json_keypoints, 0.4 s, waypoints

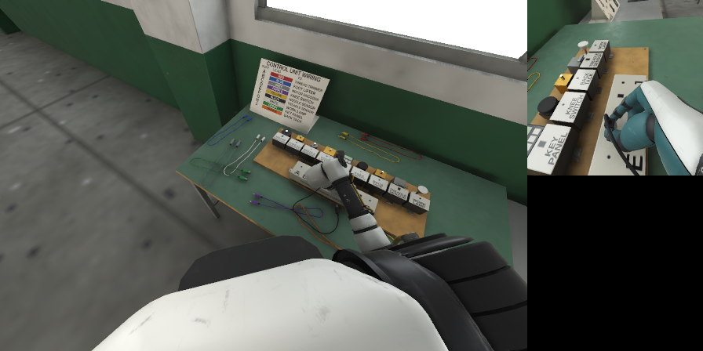R 354 -444 99, 46 -49 -74, -78 -62 -7, 2, tips 14 34 125, 16 58 126, 7 45 63, -10 43 56, -22 42 51. Base. Head -12 57. Camera 59 -19 762, 52 -11 -84, -21 -98 0
{"arm": {"points": [298.9, -384.5, 187.6, 362.6, -436.7, 99.6, 345.2, -450.5, 97.9], "thumb": [14.3, 34.3, 124.6], "index": [15.8, 58.1, 125.9], "middle": [6.6, 44.8, 62.8], "ring": [-10.0, 43.2, 55.8], "little": [-21.9, 41.9, 51.1]}, "base": [0.0, 0.0, 0.000], "head": [-0.215, 1.002]}

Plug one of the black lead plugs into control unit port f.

{"arm": {"points": [298.9, -385.0, 182.8, 361.6, -437.8, 94.6, 345.9, -450.2, 93.2], "thumb": [16.2, 47.2, 120.8], "index": [17.7, 46.2, 122.0], "middle": [6.6, 44.9, 62.8], "ring": [-10.1, 43.5, 55.6], "little": [-21.6, 42.0, 51.2]}, "base": [0.0, -0.2, 0.000]}
